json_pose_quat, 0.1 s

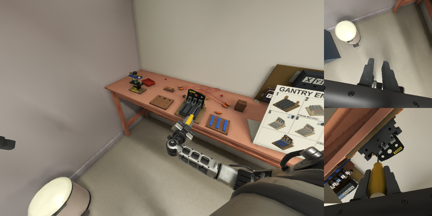R 458 -363 70, 56 -83 0, 73 49 47, 25. L 387 250 312, 38 -1 -93, 0 -100 0, 18. Base. Camera 117 -34 537, 70 -31 -64, -41 -91 0
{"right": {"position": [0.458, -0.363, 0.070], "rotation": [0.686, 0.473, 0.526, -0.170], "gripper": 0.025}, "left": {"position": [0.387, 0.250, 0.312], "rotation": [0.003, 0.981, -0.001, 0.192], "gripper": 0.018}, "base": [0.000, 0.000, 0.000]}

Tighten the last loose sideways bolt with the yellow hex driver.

{"right": {"position": [0.458, -0.363, 0.071], "rotation": [0.696, 0.502, 0.498, -0.124], "gripper": 0.015}}
